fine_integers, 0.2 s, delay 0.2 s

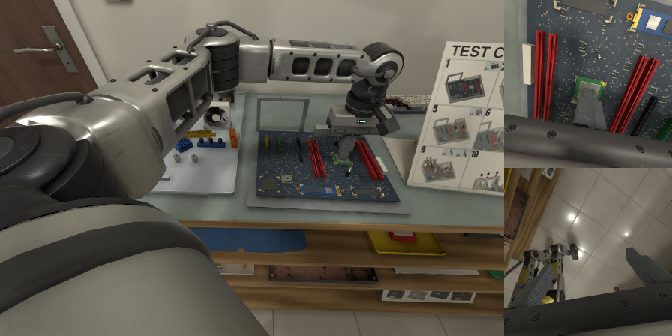R 329 -440 273, 1 0 -100, 0 -100 0, 110. L 530 188 37, 1 -1 -100, -68 73 -1, 0. Base. Head 46 45. Camera 92 58 374, 49 52 -70, 72 -69 0
32931,-43951,27318,-31412,-4,-87,11000,52971,18756,3691,-11502,29157,-175,0,0,0,0,8090,7789

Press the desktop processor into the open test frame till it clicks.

33330,-43904,27188,-31420,-4,-3,11000,52975,18756,3188,-11532,29226,30,0,10,-13,-7,8069,7787
